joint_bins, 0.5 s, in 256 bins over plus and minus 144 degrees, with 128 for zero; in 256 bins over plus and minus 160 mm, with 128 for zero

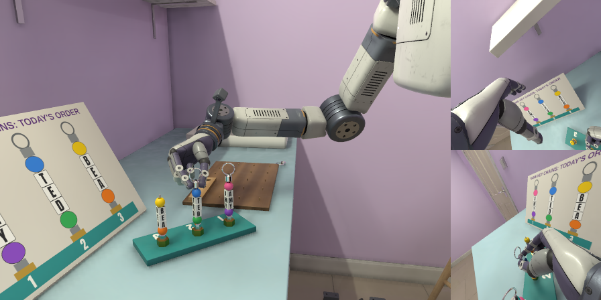R joints 17 27 -26 90 92 -61 -2, 481 -57 124, -42 75 -52, 87 50 2, 3, tips 15 33 125, 16 57 126, 6 44 67, -10 41 60, -21 41 54. L joints 101 10 -71 77 62 -97 61, 625 -19 495, 0 0 -100, -100 0 0, 96, tips 15 12 123, 21 -106 124, 4 -106 125, -13 -107 122, -28 -104 102. Torso joints 791. Camera 281 565 364, 21 -94 -26, -98 -21 -2

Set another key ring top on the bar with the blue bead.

128 128 128 127 128 128 127 9 127 123 129 127 133 129 128 128 127 128 128 127 128 128 128 128 128 128 128 128 128 128 255 128 128 128 128 128 128 128 128 128 128 128 128 128 128 128 128
